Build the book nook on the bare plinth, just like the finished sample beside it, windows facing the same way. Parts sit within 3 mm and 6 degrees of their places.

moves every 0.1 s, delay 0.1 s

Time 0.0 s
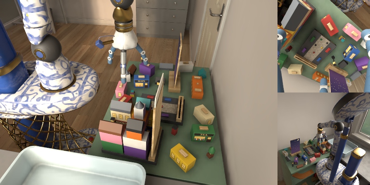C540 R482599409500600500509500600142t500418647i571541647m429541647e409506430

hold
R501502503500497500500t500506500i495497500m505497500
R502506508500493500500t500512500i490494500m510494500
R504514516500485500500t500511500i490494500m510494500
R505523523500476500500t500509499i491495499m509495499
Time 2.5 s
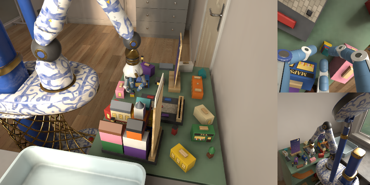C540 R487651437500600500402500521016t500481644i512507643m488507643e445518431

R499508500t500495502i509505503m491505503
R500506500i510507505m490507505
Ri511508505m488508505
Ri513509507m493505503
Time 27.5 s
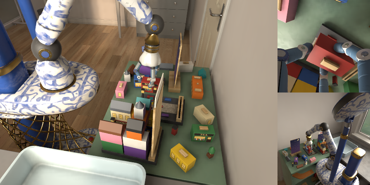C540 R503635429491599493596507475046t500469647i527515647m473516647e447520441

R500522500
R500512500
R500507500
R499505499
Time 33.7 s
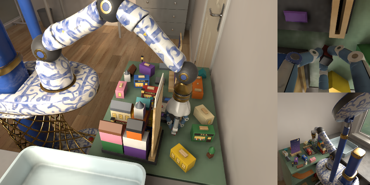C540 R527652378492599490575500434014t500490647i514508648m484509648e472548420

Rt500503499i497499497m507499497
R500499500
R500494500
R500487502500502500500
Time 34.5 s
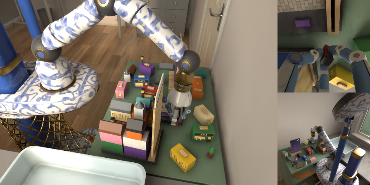C540 R527640385491599492557499418014t500491647i516508647m486510647e469542425

R493481537500536501500
R491486539500536501500
R488494539500536500500
R487501538500535500500e492492526
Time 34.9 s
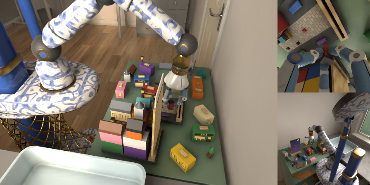C540 R523635403489599499501499400014t500491647i516508647m486510647e465536435

R487510532500529501500
R490517524501520501500
R494517513501511500500
R497513505500505500500
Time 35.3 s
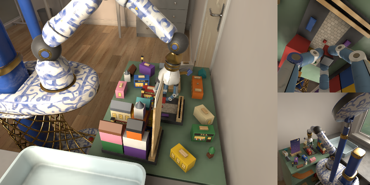C540 R520640412488599502476500403014t500491647i516508647m486510647e465536442

hold
R500502500
R500500500
hold
R500500500500500499500
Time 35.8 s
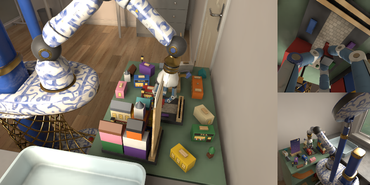C540 R520642413488599502475499403014t500491647i516508647m486510647e465537442

R499501500501503497500
R498503500501506495500
R499505499501505496500
R500507500500502498500
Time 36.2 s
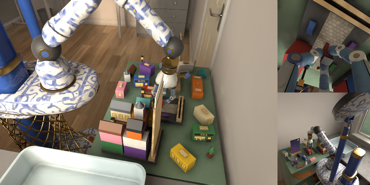C540 R519644413494600504469502405014t500491647i516508647m486510647e464535442

R500508500
R499508500
R500507500
R500506500
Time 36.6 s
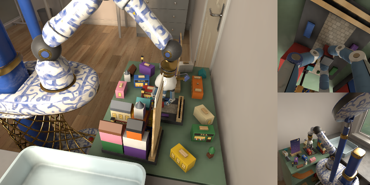C540 R519647413494600504469502405014t500491647i516508647m486510647e465537442

R500504500
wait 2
Rt500499500i499500500m499499500
Rt500499500m500499500
Ri501500500m500501500
Rt500499500i501501500m500501500
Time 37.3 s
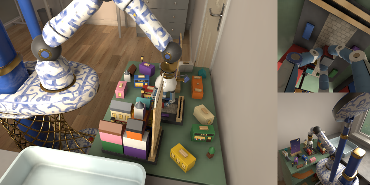C540 R519648413494600504469502405015t500490647i517508647m485509647e465537442

Rt500498500i502501500m499502500
Rt500497500i502502500m498502500
Rt500493500i504503500m495503500
Rt500489500i505504500m494503500
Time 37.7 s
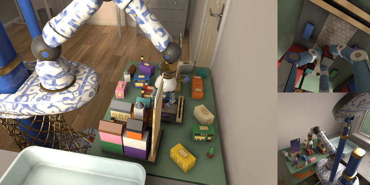C540 R519648413494600504469502405024t500484647i520511647m482512647e465537442

Ri503502500m497501500
Ri500501500m500499500
Ri498499500
hold
hold
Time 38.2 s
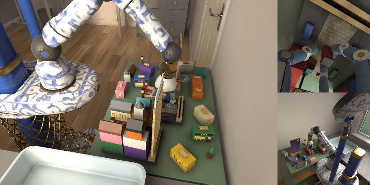C540 R519648413494600504469502405030t500477647i521512647m480512647e465537442

R500494500t500495500i504503500m495503500
R500487500t500489500i509506500m490505500
R500475502t500485500i513508500m486508500
R499464504t500483500i515509500m484509500
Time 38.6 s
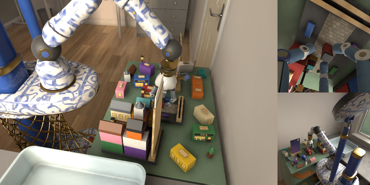C540 R519640413494600504469502405055t500464647i530518647m470518647e463534442

R497455511500502500500t500487500i512507500
R495452518499503500500
R493456528499504500500
R492463536500505500500
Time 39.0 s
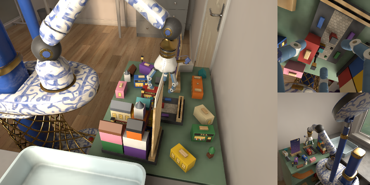C540 R517621422495600503465501407075t500454647i539523647m461523647e452525446

R490473543499507499500
R488482549499508499500
R487491552499508499500
R487499552500508500500
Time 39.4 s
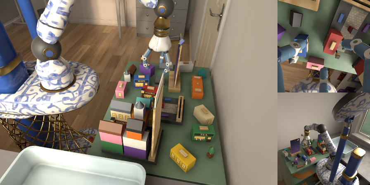C540 R513615443498600502454501411076t500454647i540523647m461523647e441519453

R487507552499508500500
R487512551499508499500
R487517550499508499500e491505524
R488521549500507499500e494508526
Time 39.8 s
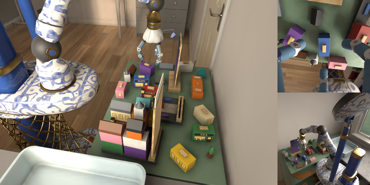C540 R508620465499600500444500417076t500454647i540523647m461523647e436520462

R489526546500507499500
R490529541499507499500
R492530533499505499500
R494529525500503500500
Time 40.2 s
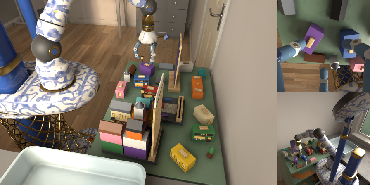C540 R505631481500600499437499422076t500454647i540523647m461523647e436525473

R496523514501502500500
R499515506
R499507501
R500502500
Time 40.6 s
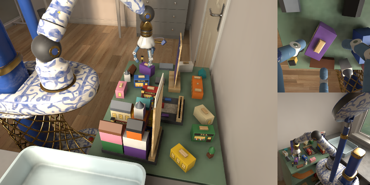C540 R504639484500600500436500423076t500454647i540523647m461523647e438528476

hold
hold
R500506500
R500512500
R500517500
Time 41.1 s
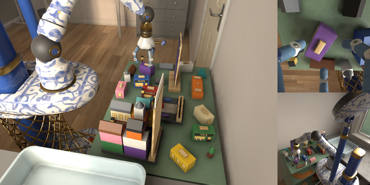C540 R504641485500600500436500423076t500454647i540523647m461523647e439529477

R500518500
R500514499
R500508499
hold
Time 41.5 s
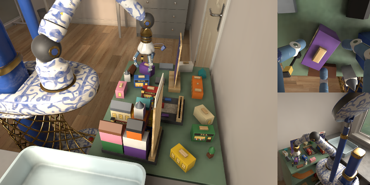C540 R504647484500600500436500423076t500454647i540523647m461523647e442532478

hold
R500500500
hold
Rt500510500i491495500m508495500
Ri490494500m510494500
Ri490494500m510494500
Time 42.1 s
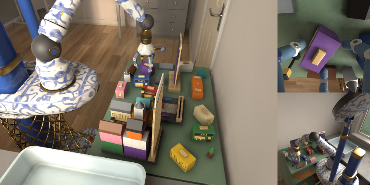C540 R504648484500600500436500423067t500459647i536521647m464521647e442532478

Rt500504499
Rt500504499i495496499m506496499
Rt500506498i494495498m507495498
Rt500507499i493494498m507494498
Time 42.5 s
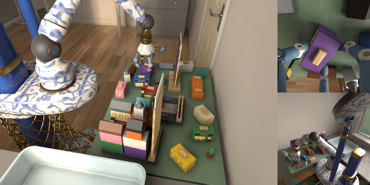C540 R504648484500600500436500423053t500462647i528517647m473517647e442532478

Rt500509498i493493497m506494497
Rt500510498i494493498m504494498
Rt500512497i496493498m502494498
hold
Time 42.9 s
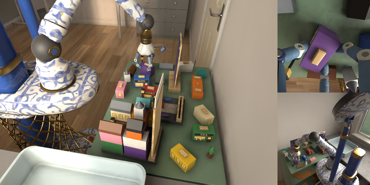C540 R504648484500600500436500423049t500463647i525516646m475516646e442532478

hold
R500493500
R500485498
R500473490500498500500
R500465480500497500500
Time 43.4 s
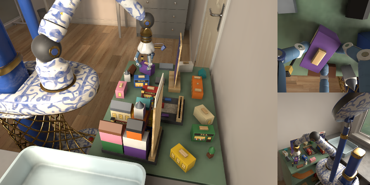C540 R504641483500600500437500423049t500463647i525516646m475516646e439529476

R502463467500495500500
R504467457500494500500
R505473450500493501500
R506478448500493501500
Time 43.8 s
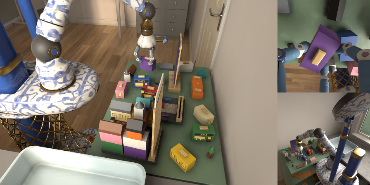C540 R504629469501600500442501418049t500463647i525516646m475516646e436520464

R507483446499493500500
R508487445499492500500
R510490445500492500500
R512493445500492500500
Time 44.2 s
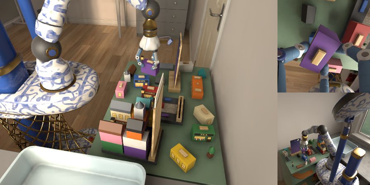C540 R507622445500600500452500412049t500463647i525516646m475516646e438518454

R512496445499492500500
R513499445499492500500
R515503446500493500500
R516507447500493500500
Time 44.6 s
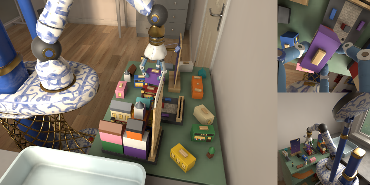C540 R513621419499600500464500407049t500463647i525516646m475516646e446520446

R517514448499493499500
R516520452499493499500
R514526461500494499500
R510528474500496499500
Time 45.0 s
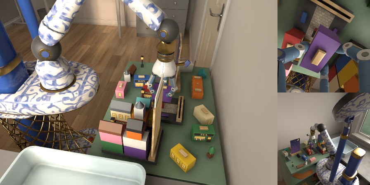C540 R518628400499600500473500404049t500463647i525516646m475516646e458528436

R506523486
R502516495
R500508499
R500502500500499500500
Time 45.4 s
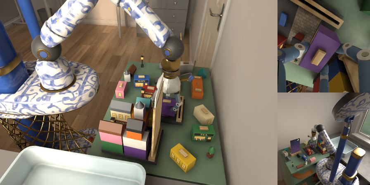C540 R520637394500600500475500403049t500463647i525516646m475516646e462533434

hold
R500499500500500500500
R499500500
R499504500
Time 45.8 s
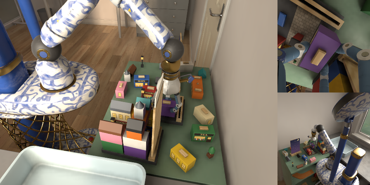C540 R520637394500600500476500403049t500463647i525516646m475516646e462533434

R499509500
R500510499
R500508500
R500507500
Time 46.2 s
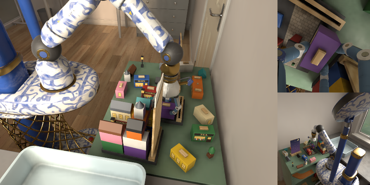C540 R520641394500600500476500403049t500463647i525516646m475516646e464534433

R499506500
hold
hold
R500500500
hold
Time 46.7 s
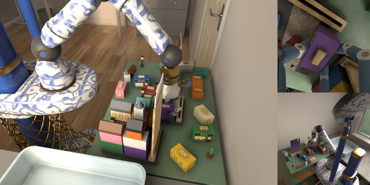C540 R520643394500600500476500403052t500461647i526517646m474517646e464535433

Rt500501500i502500501m498500501
Ri501500500m499500500
Rt500499500
Ri501500500m499500500
Rt500499500i502500500m498500500
Rt500498500i503501500m497501500
Rt500495500i507503500m493504500
Rt500494499i509504500m491504500
Rt500497499
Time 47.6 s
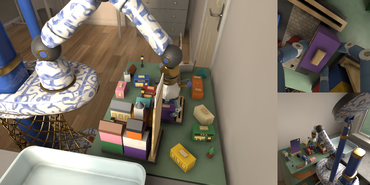C540 R520643394500600500476500403064t500456647i532520646m468520646e464535433

Rt500501500i505502500
hold
hold
R500495500t500497500i503502500m496502500
R499488500500499500500t500497500
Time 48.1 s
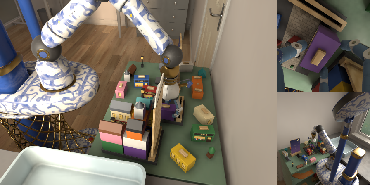C540 R520642394500600500476500403070t500456647i537522646m463522646e464535433

R498477504500494500500
R497470509500488500500
R494469516500477500500
R492473522500468500500
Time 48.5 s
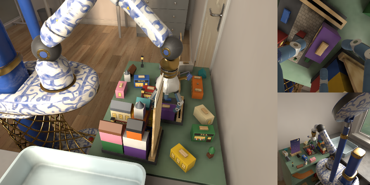C540 R519631398500600500494500400075t500454647i539523646m460523646e457528434

R491479525500464500500
R491484525500463501500
R491488525500463501500e485489506
R491491525500463501500
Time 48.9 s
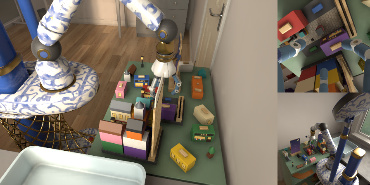C540 R515623409500600499547499412076t500454647i539523646m460523646e449521436

R491493526500463501500
R491494525500463500500
R491496525501463500500
R491497525501463501500
